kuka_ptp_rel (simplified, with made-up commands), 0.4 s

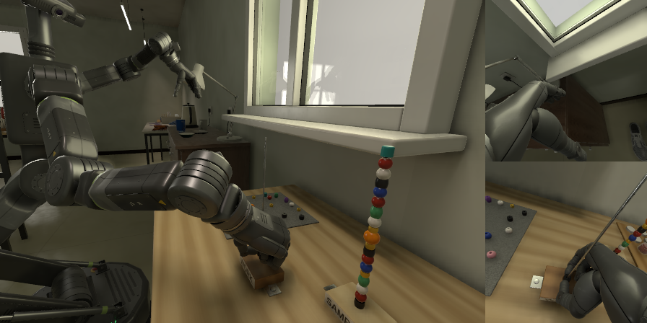R joints 2 51 65 58 55 -79 -24, 272 -767 33, 19 27 -94, 81 -59 -1, 3, tips 18 33 106, 18 58 108, 7 44 67, -10 42 60, -22 40 55. L joints 116 3 -80 82 73 -97 77, 496 -86 363, 0 0 -100, -100 0 0, 96, tips 15 12 123, 21 -106 124, 4 -106 125, -13 -107 122, -28 -104 102. Torso joints 243. Camera -2 -1010 315, 65 72 -25, 74 -67 2

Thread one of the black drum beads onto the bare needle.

R: PTP_REL {A1 0.22, A2 -0.24, A3 -0.25, A4 -1.10, A5 0.05, A6 0.87, A7 -0.94}
R: GRIP(0.3)
